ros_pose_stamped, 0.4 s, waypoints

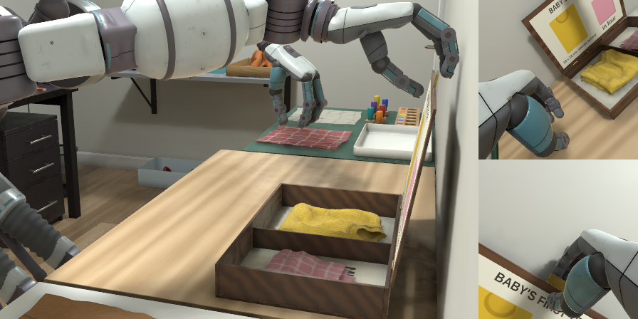R 1007 -246 317, 64 0 -77, 77 1 64, 32, tips 21 32 153, 30 84 154, 6 84 155. L 732 61 174, 0 0 -100, -97 25 0, 28, tips 22 -34 153, 30 -82 154, 5 -82 154. Base. Camera 998 -1203 438, -29 92 -27, 95 30 0
right_pose: {position: {x: 1.0067, y: -0.2458, z: 0.3174}, orientation: {x: 0.663, y: 0.667, z: 0.240, w: 0.241}}
right_gripper: {position: 0.0319}
right_thumb: {thumb_x: 0.0213, thumb_y: 0.0319, thumb_z: 0.1531}
right_index: {index_x: 0.0295, index_y: 0.0839, index_z: 0.1545}
right_middle: {middle_x: 0.0058, middle_y: 0.0844, middle_z: 0.1547}
left_pose: {position: {x: 0.7316, y: 0.0611, z: 0.1740}, orientation: {x: 0.611, y: -0.792, z: 0.002, w: 0.002}}
left_gripper: {position: 0.0279}
left_thumb: {thumb_x: 0.0218, thumb_y: -0.0338, thumb_z: 0.1531}
left_index: {index_x: 0.0297, index_y: -0.0818, index_z: 0.1543}
left_middle: {middle_x: 0.0055, middle_y: -0.0824, middle_z: 0.1539}
base: {forward: 0.0000, left: 0.0000, turn_left: 0.000}

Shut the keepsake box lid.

right_pose: {position: {x: 1.0064, y: -0.2459, z: 0.3069}, orientation: {x: 0.663, y: 0.667, z: 0.240, w: 0.241}}
right_gripper: {position: 0.0323}
right_thumb: {thumb_x: 0.0213, thumb_y: 0.0316, thumb_z: 0.1532}
right_index: {index_x: 0.0295, index_y: 0.0840, index_z: 0.1545}
right_middle: {middle_x: 0.0058, middle_y: 0.0838, middle_z: 0.1540}
left_pose: {position: {x: 0.7311, y: 0.0609, z: 0.1747}, orientation: {x: 0.611, y: -0.792, z: 0.002, w: 0.001}}
left_gripper: {position: 0.0277}
left_thumb: {thumb_x: 0.0218, thumb_y: -0.0340, thumb_z: 0.1531}
left_index: {index_x: 0.0298, index_y: -0.0817, index_z: 0.1543}
left_middle: {middle_x: 0.0055, middle_y: -0.0823, middle_z: 0.1539}
